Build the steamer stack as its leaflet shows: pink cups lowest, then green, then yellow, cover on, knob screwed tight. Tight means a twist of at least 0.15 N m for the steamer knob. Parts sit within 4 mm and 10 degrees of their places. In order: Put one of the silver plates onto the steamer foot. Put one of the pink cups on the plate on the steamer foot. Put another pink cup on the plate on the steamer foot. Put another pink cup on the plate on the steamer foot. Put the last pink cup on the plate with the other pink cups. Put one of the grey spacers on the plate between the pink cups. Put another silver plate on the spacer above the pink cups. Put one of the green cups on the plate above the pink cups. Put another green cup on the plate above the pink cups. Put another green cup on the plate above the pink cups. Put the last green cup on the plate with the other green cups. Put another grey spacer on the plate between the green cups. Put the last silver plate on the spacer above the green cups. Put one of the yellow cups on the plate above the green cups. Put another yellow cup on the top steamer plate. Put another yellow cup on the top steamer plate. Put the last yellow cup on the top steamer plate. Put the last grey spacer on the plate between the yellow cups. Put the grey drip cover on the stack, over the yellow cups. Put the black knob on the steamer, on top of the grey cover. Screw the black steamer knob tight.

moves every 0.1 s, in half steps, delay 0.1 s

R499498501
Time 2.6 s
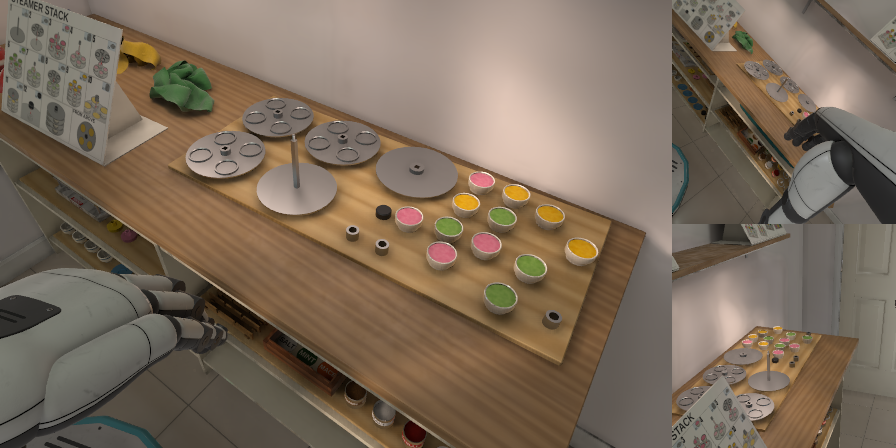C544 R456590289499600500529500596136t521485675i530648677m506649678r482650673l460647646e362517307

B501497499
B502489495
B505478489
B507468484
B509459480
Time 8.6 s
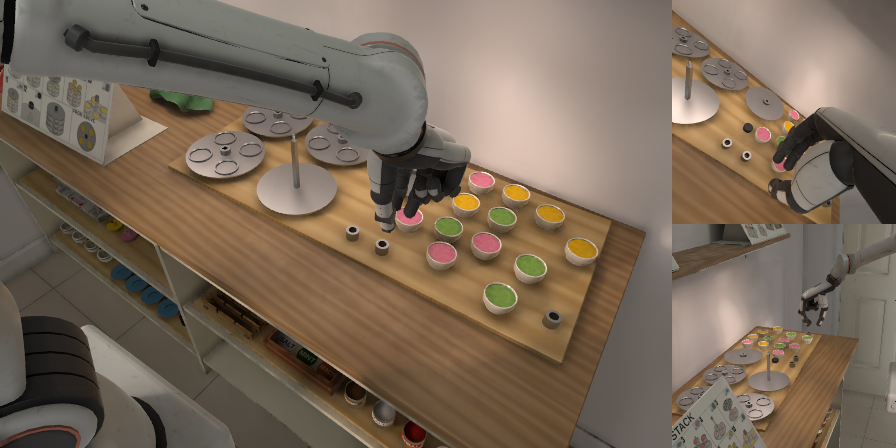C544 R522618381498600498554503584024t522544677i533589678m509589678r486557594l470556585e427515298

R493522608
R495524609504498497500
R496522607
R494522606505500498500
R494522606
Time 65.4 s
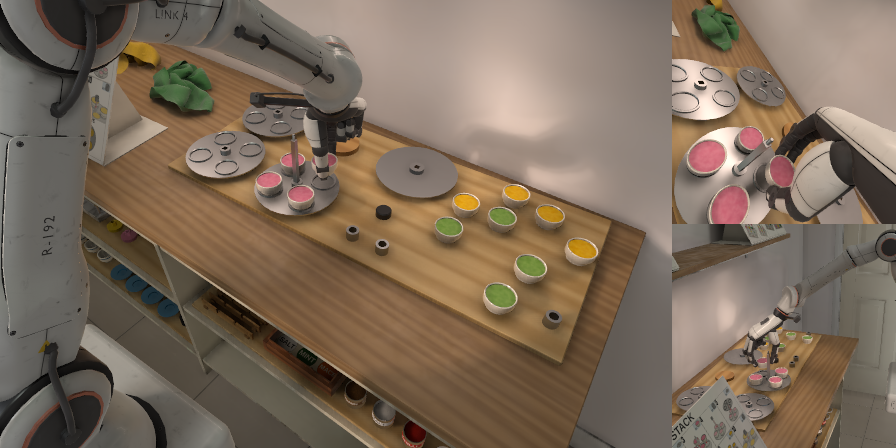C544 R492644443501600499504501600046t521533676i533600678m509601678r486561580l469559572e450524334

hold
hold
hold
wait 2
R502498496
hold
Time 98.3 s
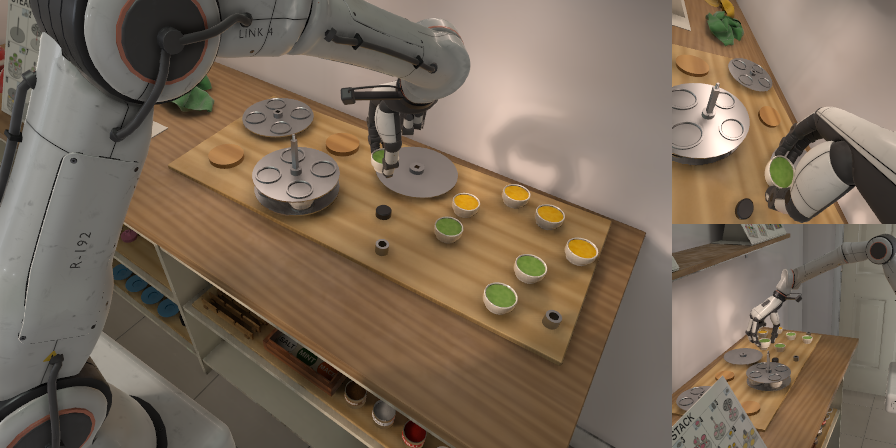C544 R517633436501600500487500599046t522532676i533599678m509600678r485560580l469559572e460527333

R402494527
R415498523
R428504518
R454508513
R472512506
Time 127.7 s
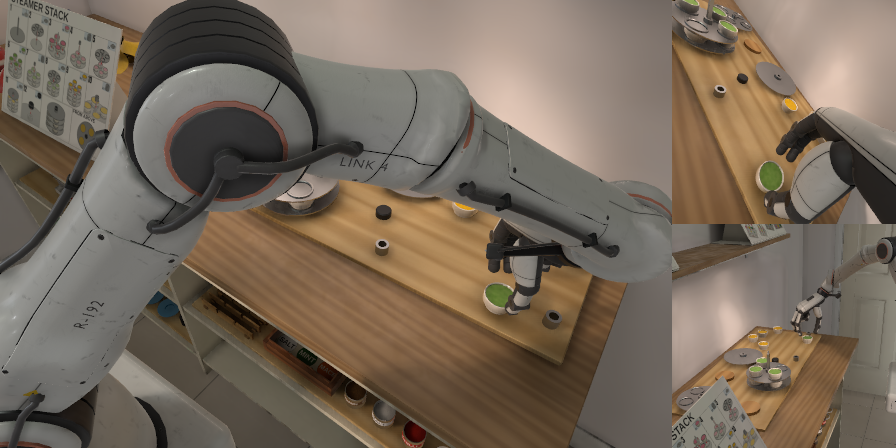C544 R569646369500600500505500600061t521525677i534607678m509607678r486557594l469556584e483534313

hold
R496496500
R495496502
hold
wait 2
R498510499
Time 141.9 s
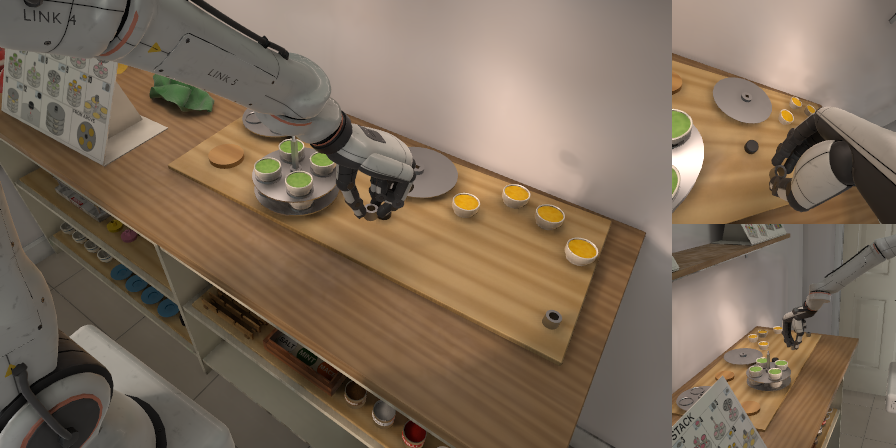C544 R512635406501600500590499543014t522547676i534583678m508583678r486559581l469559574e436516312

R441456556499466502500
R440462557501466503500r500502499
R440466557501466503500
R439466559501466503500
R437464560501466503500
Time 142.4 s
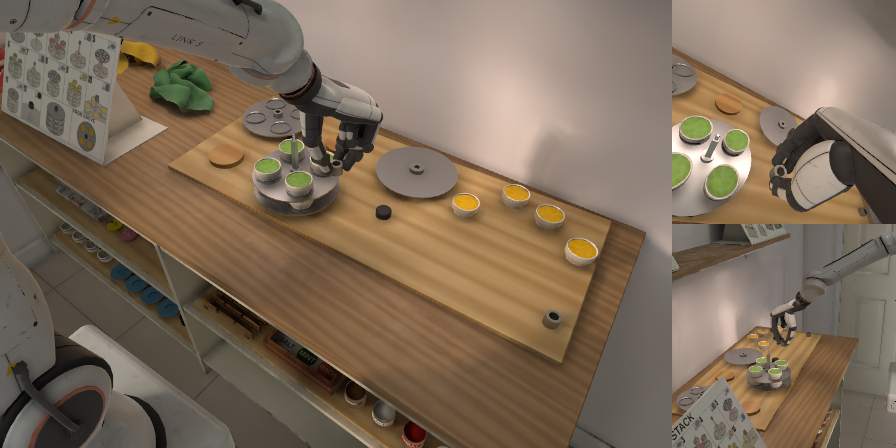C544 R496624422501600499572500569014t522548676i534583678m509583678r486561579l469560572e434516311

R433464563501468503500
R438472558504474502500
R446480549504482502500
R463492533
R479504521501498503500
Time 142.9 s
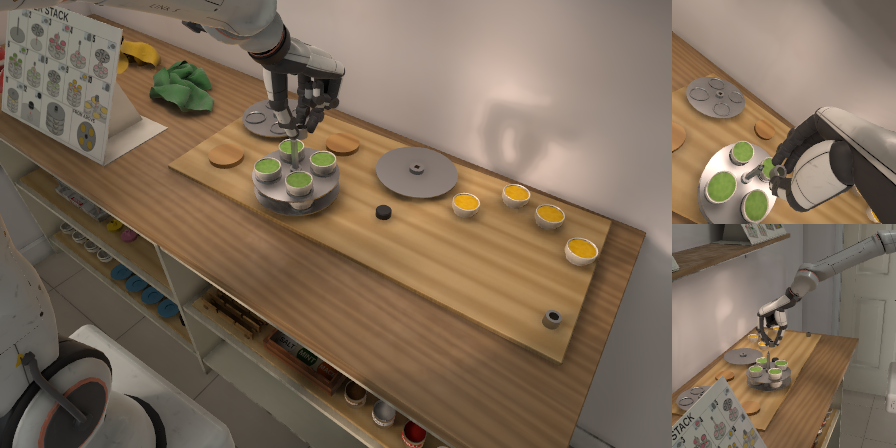C544 R481617437501600500555500584014t522548676i534583678m509583678r486561579l469560572e434516314

R491506509
R497500501
hold
hold
hold
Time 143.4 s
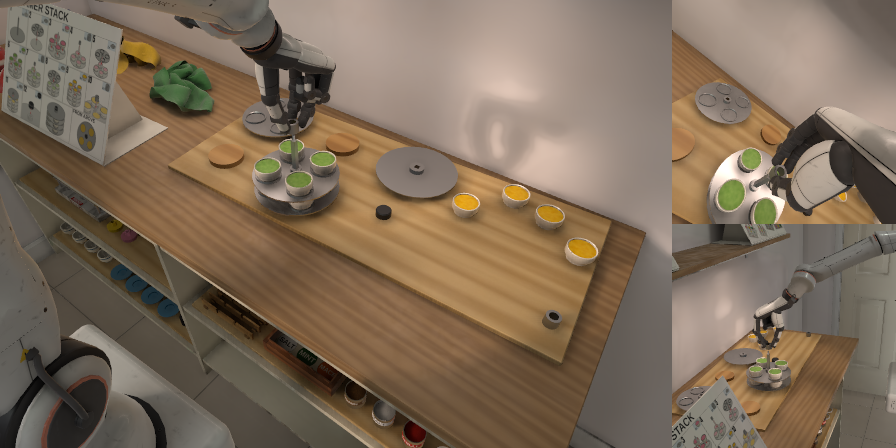C544 R478617440500600500554500584014t522548676i534583678m509583678r486561579l469560572e434516317

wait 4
R501500498
R503504499
R504508500
R503508499
R501508498
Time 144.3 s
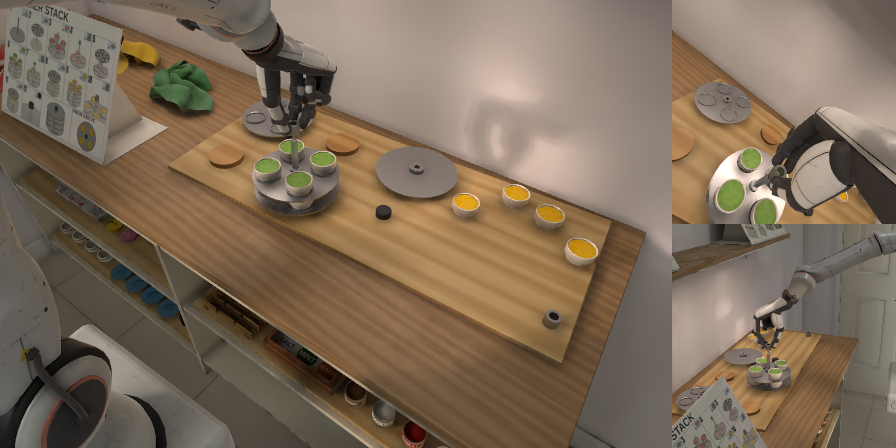C544 R478619440500600500554500584014t522548676i534583678m509583678r486561579l469560572e435517318

R499508497
R499508497
R501508498
R501508498t500518495
R501508498
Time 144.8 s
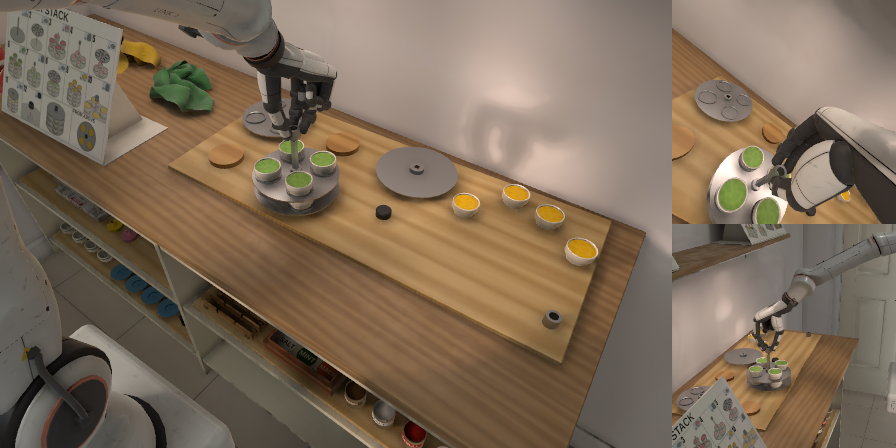C544 R478622440500600500554500584014t522548676i534583678m509583678r486561579l469560572e435517319

R501506498
R499508497
R499508497
R501508498
R501506498
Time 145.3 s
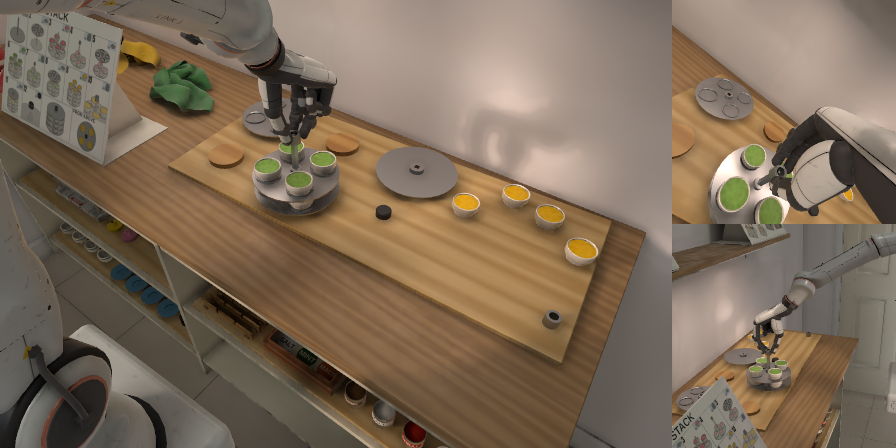C544 R478624440500600500554500584014t521548676i534583678m509583678r486561579l469560572e435517320

hold
hold
hold
R501502498t502518494
R501512498
R502526496
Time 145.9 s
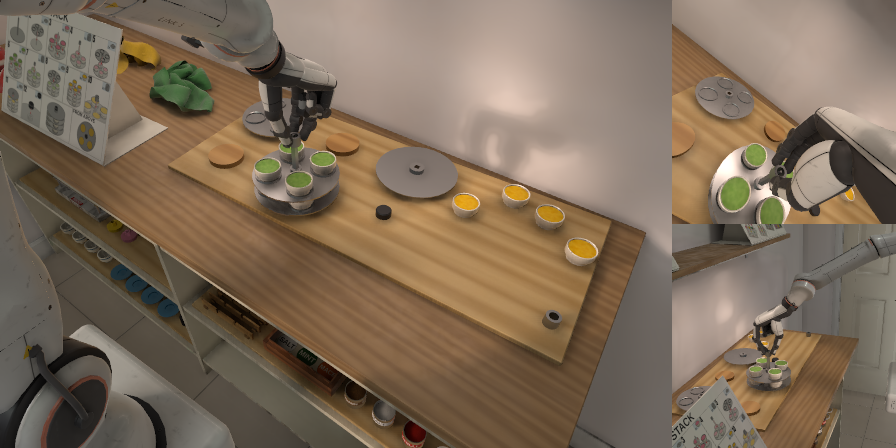C544 R478625440500600500554500584014t521548676i534583678m509583678r486561579l469560572e436517320

R502534496t501515495i499492497m500493496
R501536498t501512496i499494497m500494497
R501534498i499494498
R501530498
R501522498
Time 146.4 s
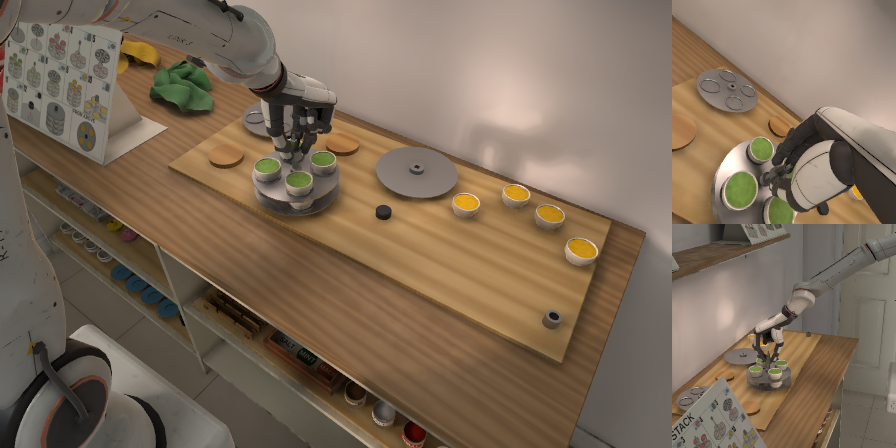C544 R478634440500600500554500584014t522547676i534583677m509583677r486561579l469560572e437518324

R499512497
hold
hold
R501498498
hold
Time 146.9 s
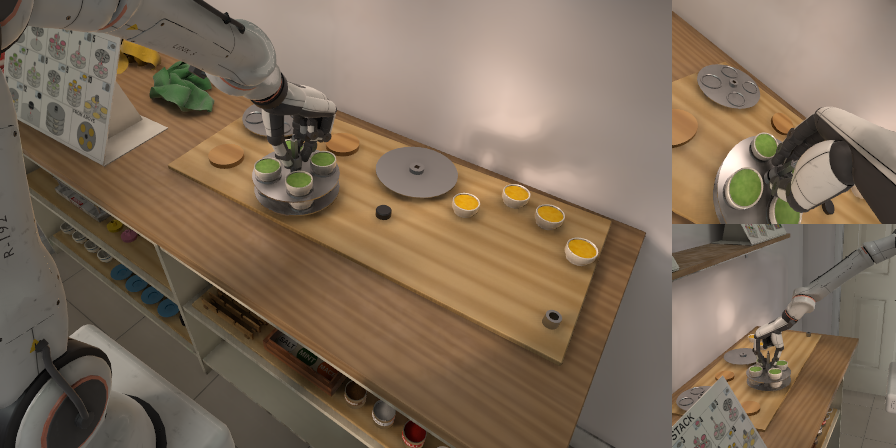C544 R478638440500600500554500584014t522547676i534583678m509583677r486561579l469560572e437519325

Rt500506499i499497499m500497499
Rt500501500i500500501m500499500
Rt500499500i500501500m500501500
Rt500499500i500502500m500502500
Rt500498499i500502499m500502499
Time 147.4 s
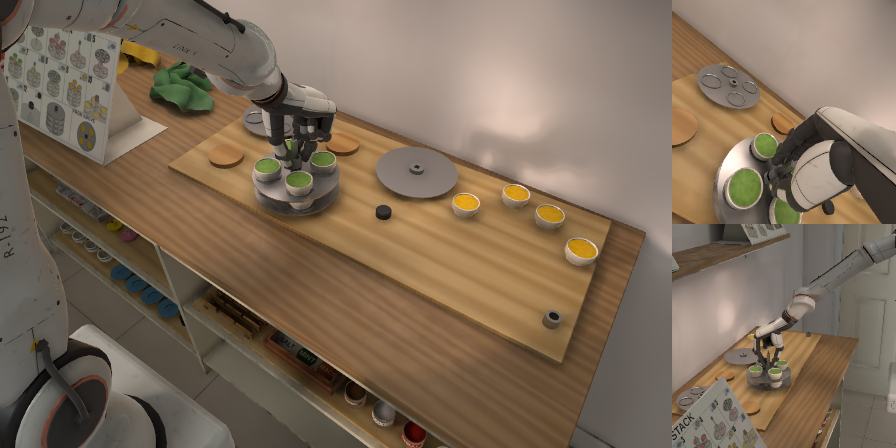C544 R478638440500600500554500584018t522545676i534584678m509584678r486561579l469560572e437519325

Ri500502500m500502500
hold
Rt500500501i500503500m500503500r500500504l501498505
R498490499r500498505l500498504
R496474500m500502500r500495506l501497508
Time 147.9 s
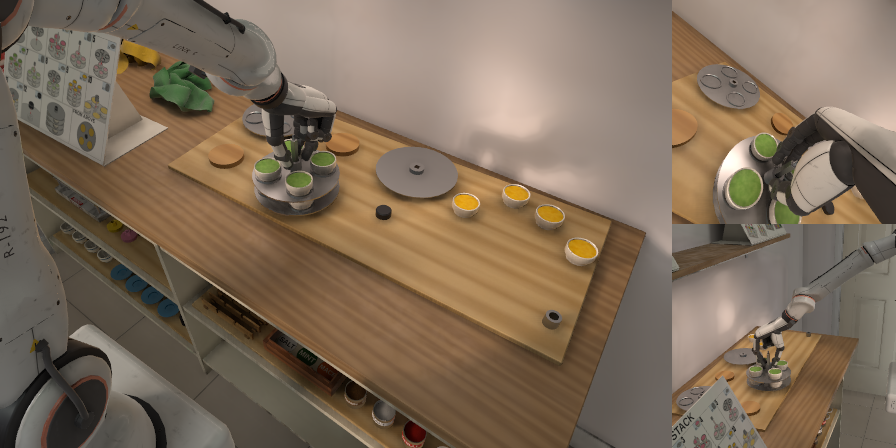C544 R478638440500600500554500584022t522544676i534587678m509587678r486561581l469559573e437519325

R483464512r500497506
R462468530r500498505l500500504
R443482548l500500502
R428496560r500500503l500500502
R423508569r500500503l501500502
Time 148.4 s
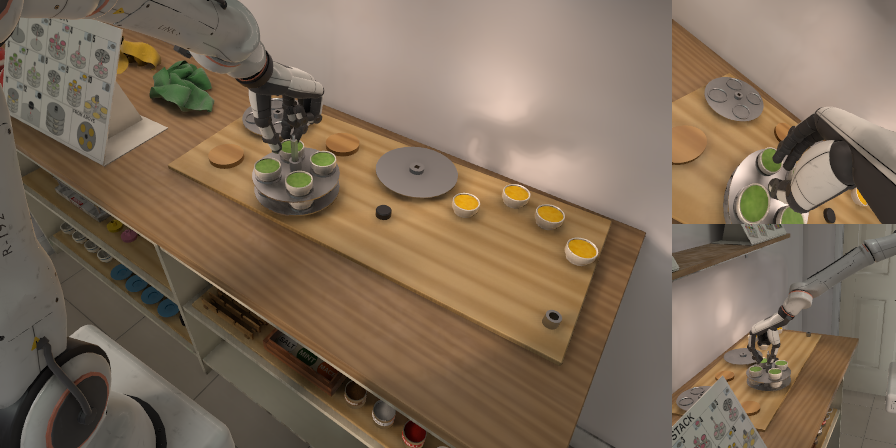C544 R471631447500600500554500584023t522544677i534589678m509589678r486556590l469556581e435519327

R429512574l501500502
R442514585r500501502
R461516592l500499501
R481516596
R500516598
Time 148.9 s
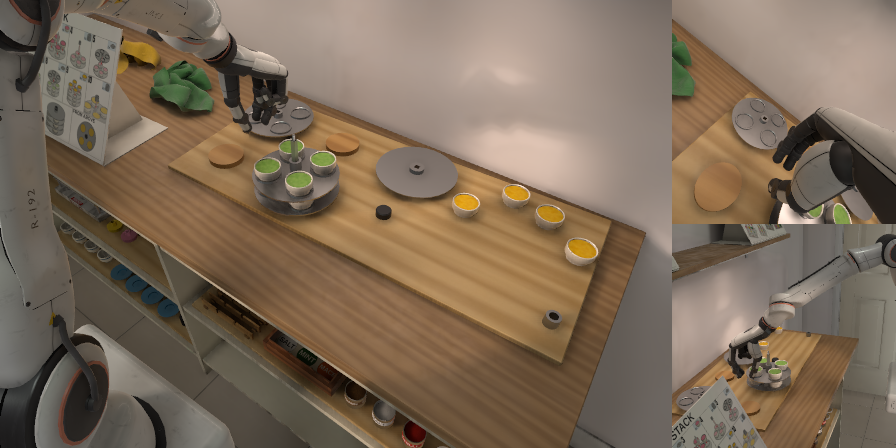C544 R453636472500600499554501584023t522544677i534589678m509589678r486557593l470556584e432530350

R516514602504502500500
R527514598
R530516593
R530518584
R525520566
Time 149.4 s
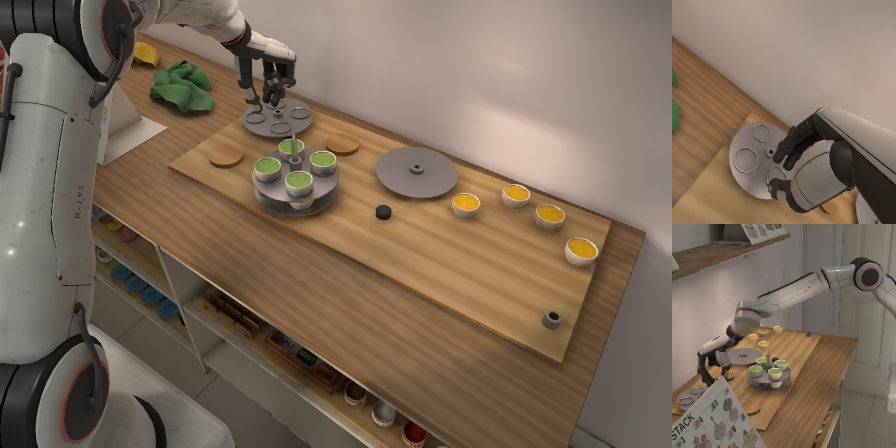C544 R457641499500600498555501584023t522544677i534589678m509589678r486557593l469555584e435552371

R518520540
R511514519
hold
hold
hold
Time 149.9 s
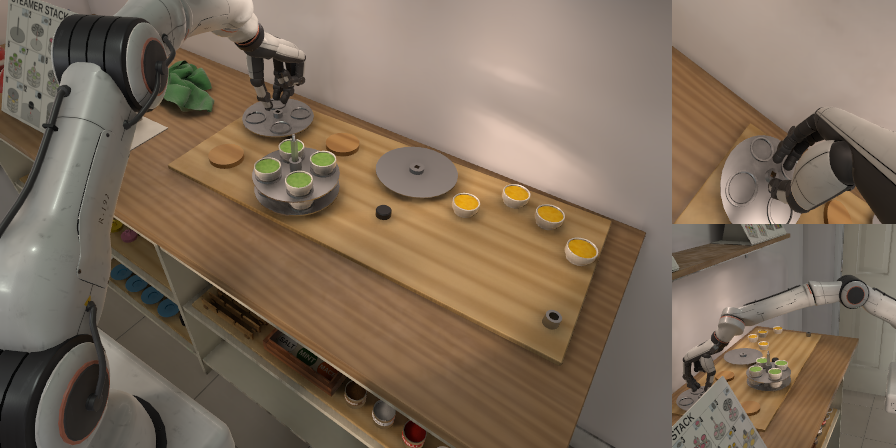C544 R460645507500600500555500583023t522544677i534589678m509589678r486557593l469555584e436559376

hold
R501498498500500500500
hold
R502502496
R504506497500498500500
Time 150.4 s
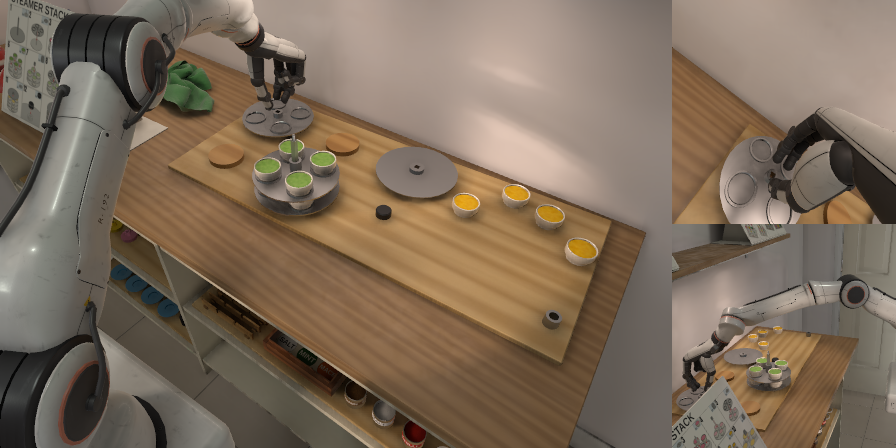C544 R460645508500600500555500583023t522544677i534589678m509589678r486557593l469555584e436559376

R504508500
R503508499
R501508498
R502508496
R501508498
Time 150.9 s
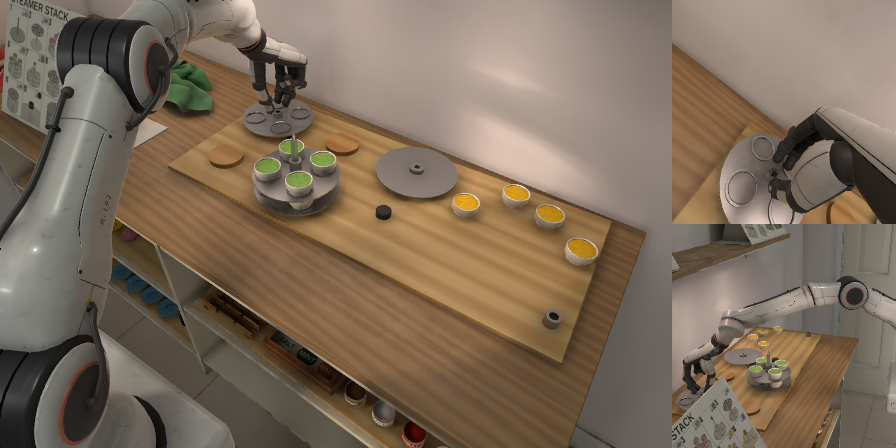C544 R461649508500600500554500584023t522544677i534589678m509589678r486557593l469555584e437560377

R501508498
R499508497
R500508496
R500508496
R501508498
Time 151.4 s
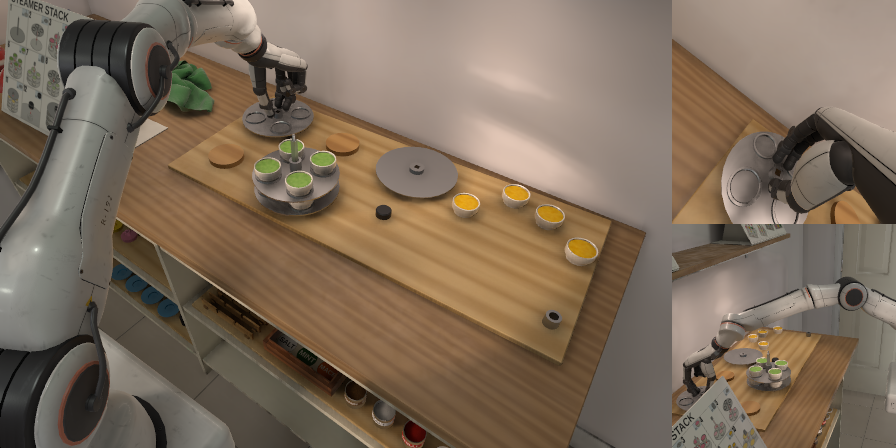C544 R461651508500600500554500584023t522544677i534589678m509589678r486557593l469555584e437561377

R501510498
R501508498
R501506498
R502498496
Ri499501500
Rt499499500
R499498497
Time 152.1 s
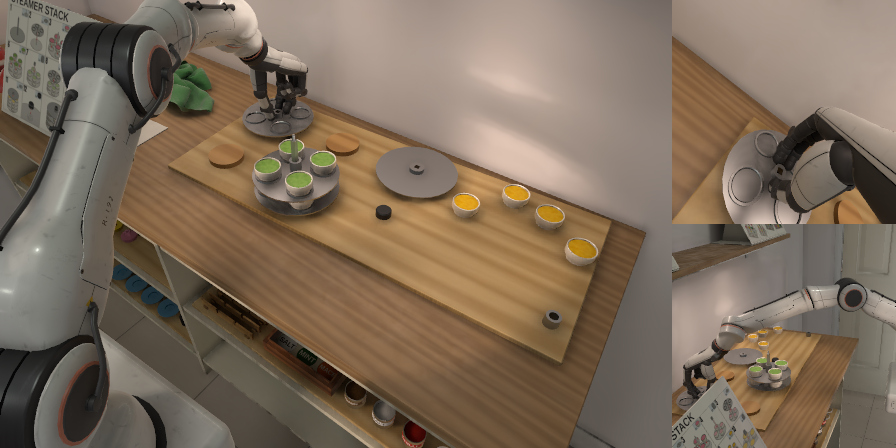C544 R461653508500600500554500584023t522544677i533589678m509589678r486557593l469555584e437562377

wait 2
Rt500504500i501496500m500495500
hold
Rt500505500i500496500m500495500
Rt500504500i500495500m500501500
Rt500503499i499499500m500498499
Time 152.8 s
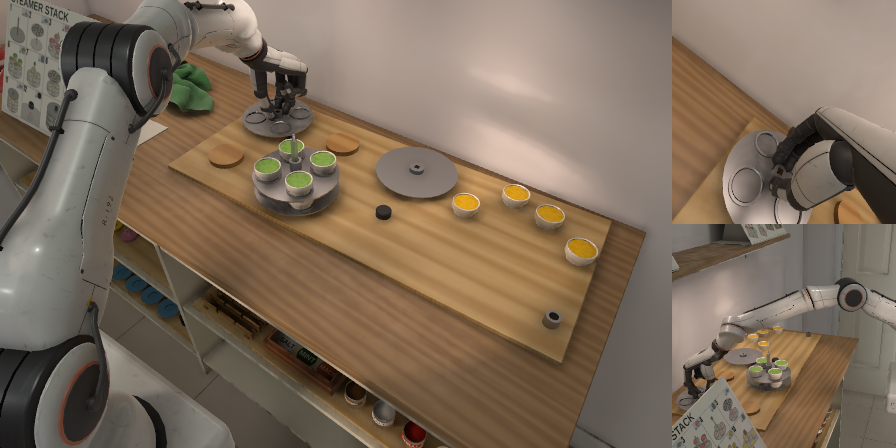C544 R461653508500600500554500584017t521547677i534586678m509586678r486557593l469555584e437562377

Rt501513496i499494498m499492497r500501497l501501498
Rt502522492i498490496m499487495r500500496l501501496
Rt502518494i498491497m499490496r500500496
R501488498t502518494m500490496r500500496l501501496
R502470496r500500496l501501497
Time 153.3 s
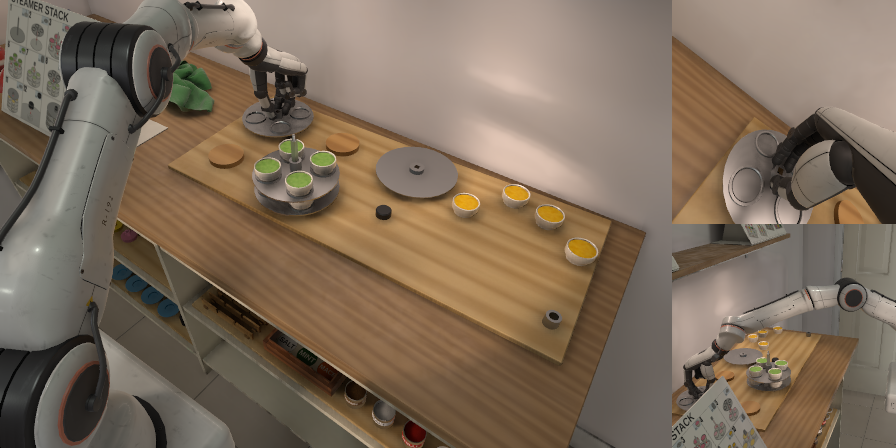C544 R461653508500600500554500584014t521549676i533584678m509585678r486557589l470556581e437562377

R501442498t502519494i499490497r500501496l501501497
R499414497t502522493i498489496m499488495r500501496l500501497
R502398492t502525492i498488496m499487495r499501496l500501497
R504390484t502526491i498488496m499486494r499501496l500501497
R509394469500498500500m499487494r499501497l500501497
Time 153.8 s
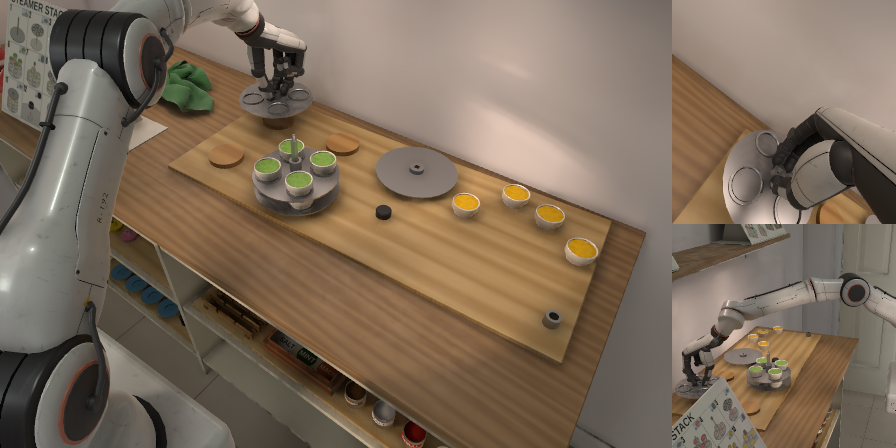C544 R461634507500600500554500584014t522549676i534584678m509584678r486558583l470558575e436554373

R514408445500496500500r500502498l500501497
R521426421499496502500
R525448405499496502500r500502499l500500499
R527468397498496499500
R527480391498496499500
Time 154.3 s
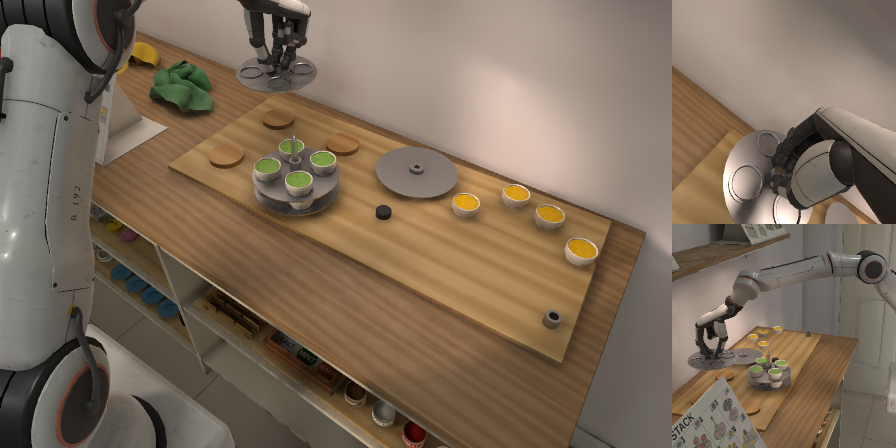C544 R465615492500600501552499585013t522550676i534584678m508584678r486560580l469559572e437537358

R528486389497494501500
R530490390
R530492390497496501500
R527496391497496501500
R528502395496496500500
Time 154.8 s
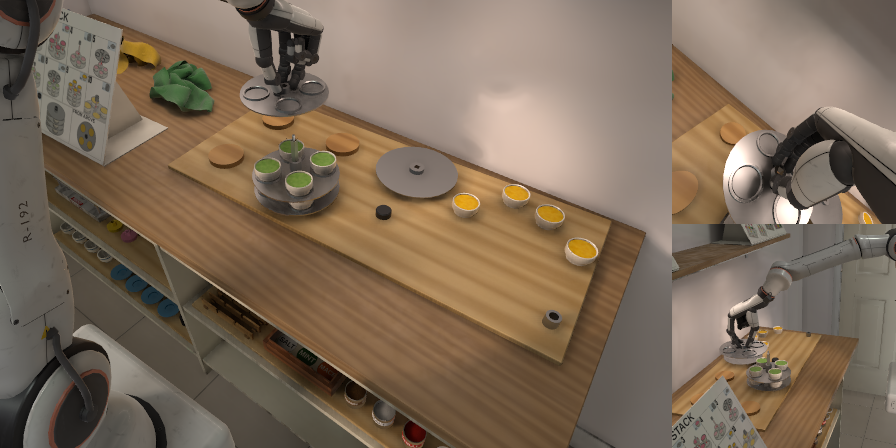C544 R473612459500600502548498588013t522550676i534584678m508584678r486561580l469559572e436519327

R525512405
R519520427
R512526454497500501500
R505522480
R504512493
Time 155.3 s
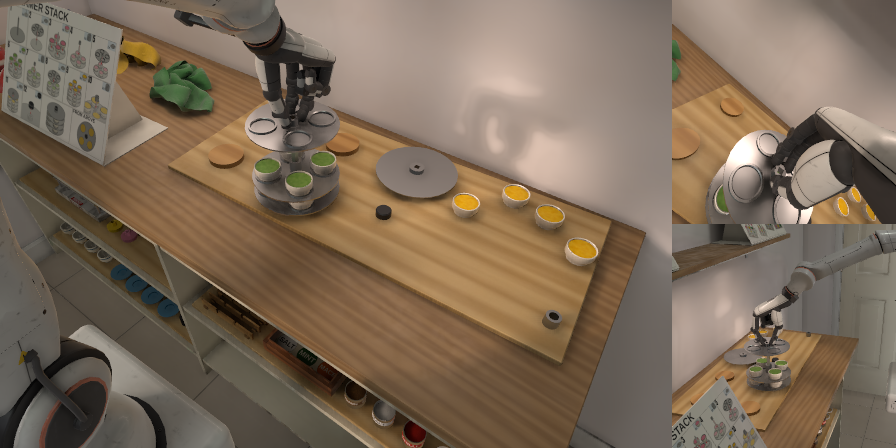C544 R478617440500600501546499589013t522550676i534584678m508584678r486561580l469559572e435516316

hold
hold
hold
R499498497
R499502497500504500500
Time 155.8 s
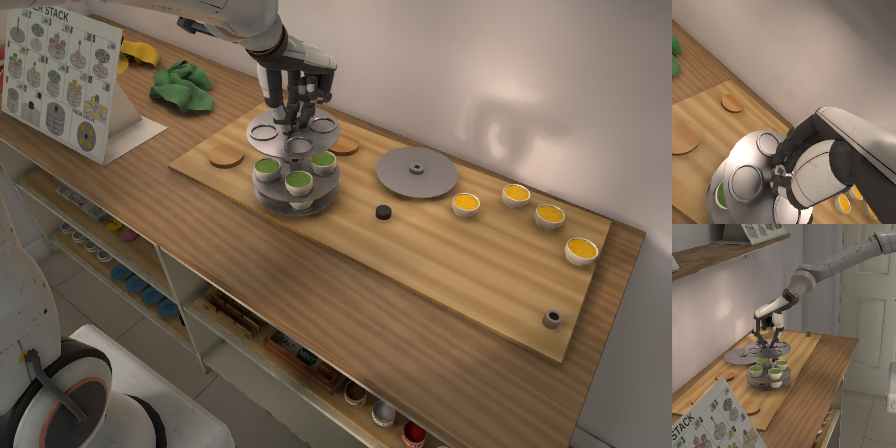C544 R478618440500600500546500589013t522550676i534584678m508584678r486561580l469559572e435516316

R497506496500506500500t501525491i497487495r499501499
R499506497
R499506497
R501506498
R501508498
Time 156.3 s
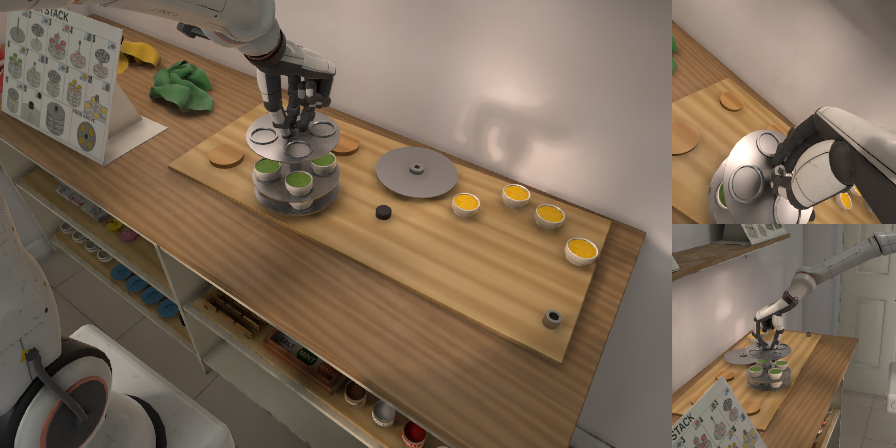C544 R478620440500600500549500587013t521550676i534584678m508584678r485561579l469559572e435517317

R502506496
R500506496
R499506497
R499508497
R499506497
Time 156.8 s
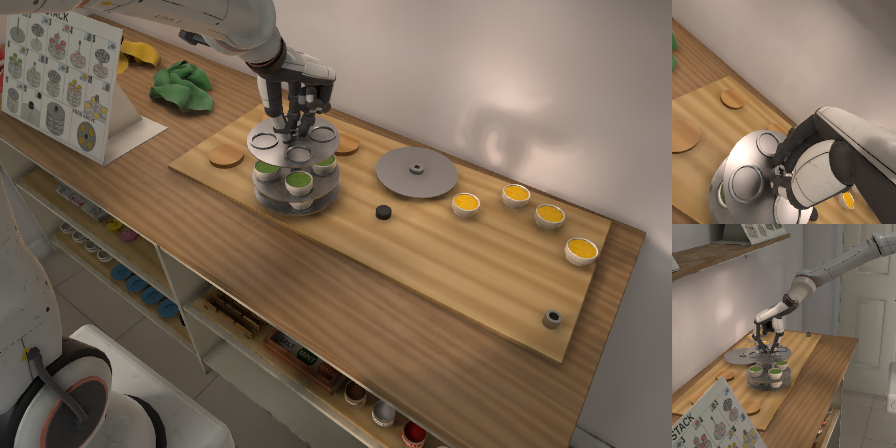C544 R478623440500600500549500587013t521550676i534584678m508584678r485561579l469559572e435517318

R501506498
R501506498
R502504496
R499500497
hold
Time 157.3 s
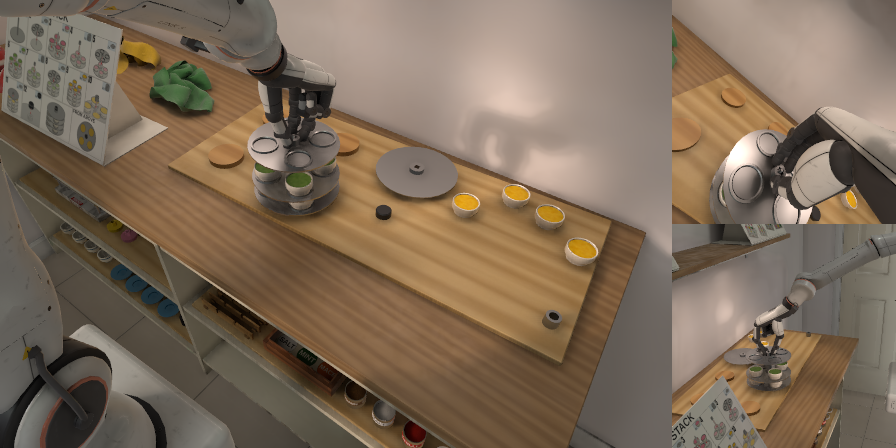C544 R478625440500600500549500587013t521550676i534584678m508584678r485561579l469559572e436517319

hold
Rt503526491i497488496
R502506496
R501518498
R501530498
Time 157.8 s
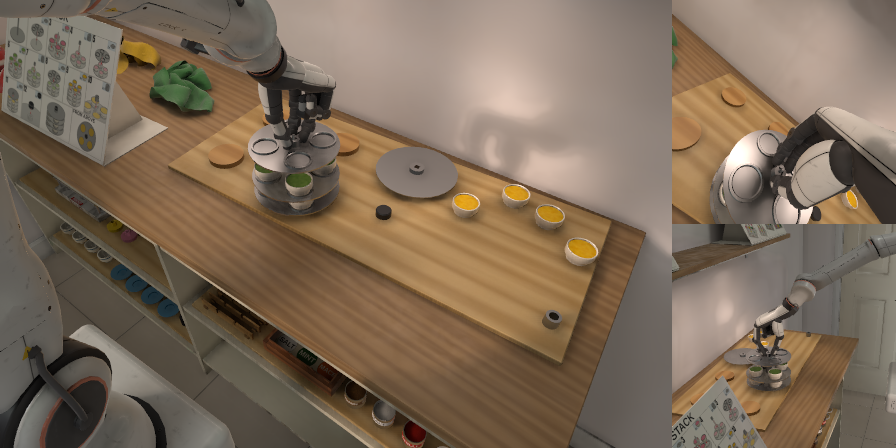C544 R478628440500600500549500587013t522550676i534584678m508584678r485561579l469559572e436517320

R501534498500502500500
R500528496
R499518497
R499508497
hold
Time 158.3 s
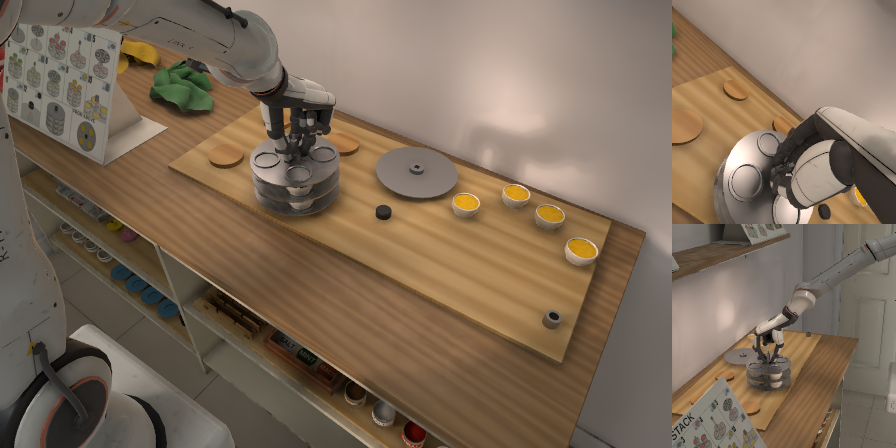C544 R478635440500600500549500587013t522550676i534584678m508584678r485561579l469559572e437518323

hold
hold
R501496498500496500500
R501496498500492500500
R501496498502494501500
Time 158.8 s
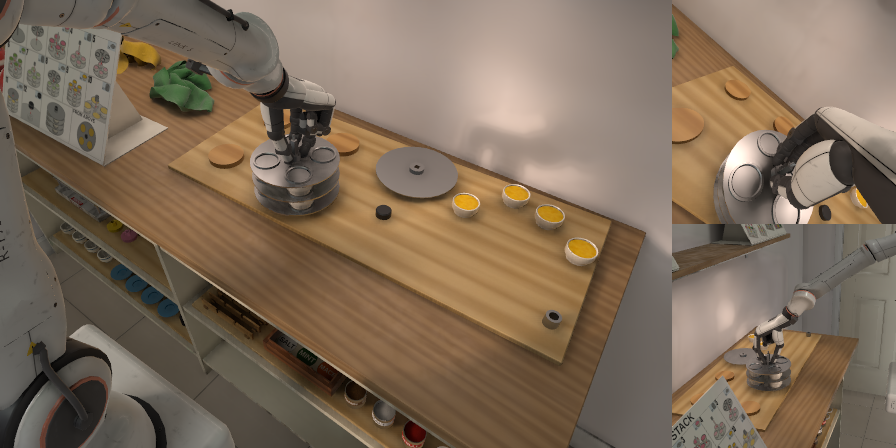C544 R478635440500600500547500588013t522550676i534584678m508584678r485561579l469559572e437518323

hold
hold
R500498496500500500500t501519494i498491497m500490496
Rt500507498i499497499m500497499
Rt500499500i500501500m500501500
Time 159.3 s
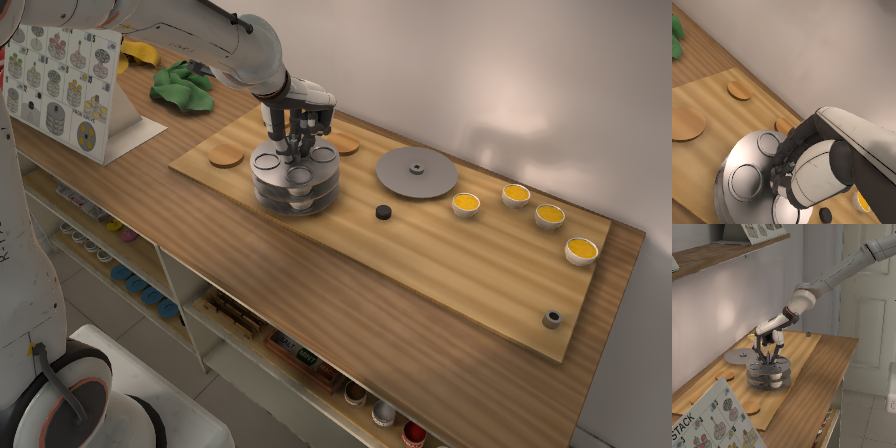C544 R478635440500600500546500589014t522549677i533585678m508584678r485561579l469559572e437518323

Rt500499500i500501500m500501500
Rt500498500i500501500m500502500
Rt500498500i500502500m500502500
Rt500497500i500503500m500503500
hold
Ri500501500r500499502l500499502
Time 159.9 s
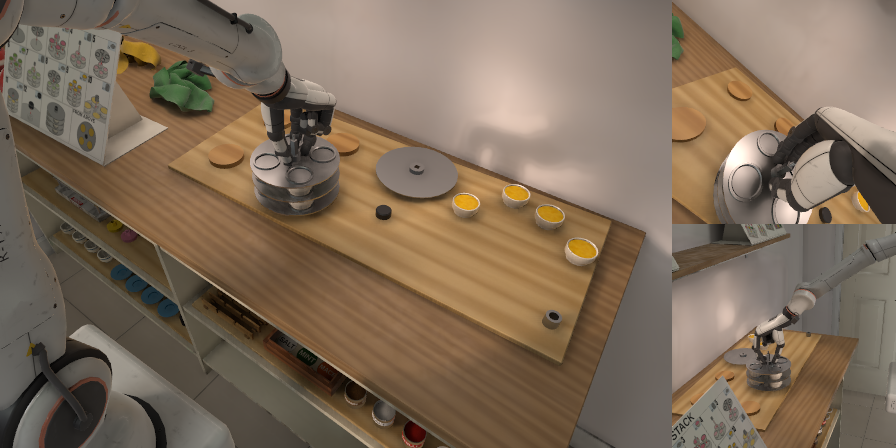C544 R478635439500600500546500589023t522545677i534589678m508589678r485561579l469559572e437518323

Rr501499502
R501496498r501499502
R504484497r500499502l500499502
R511470496r499499503l501500502
R535470493t500499500r499500505l502498504
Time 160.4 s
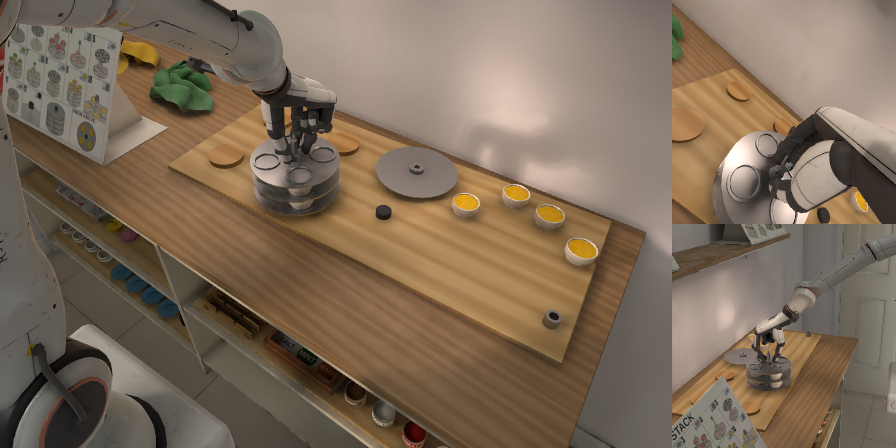C544 R478633439500600500546500589023t522545677i534589678m508589679r486560583l468558575e437518322

R561478490500498500500m501500499r500500505l501499504
R583494486r500500505
R596504483500498500500l500500502
R603512482500496500500r500500503l501500502
R602514484r500500503l501500502
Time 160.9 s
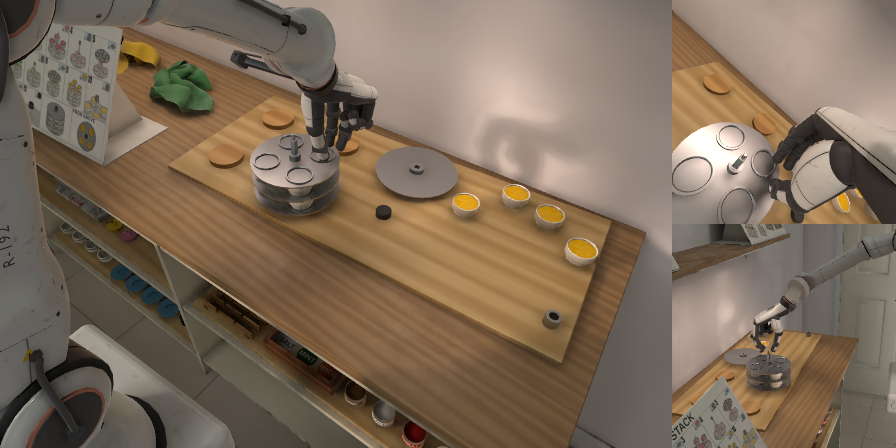C544 R498630437499600500544500590024t522544677i534589678m509589678r486559589l469557580e442519323

R603516482501498498500r500499502l501500502
R601518481501496498500r500499502l500500502
R601518481l500500502
R603518482501498498500r500499501
R600516483501498498500r500499501l501499501
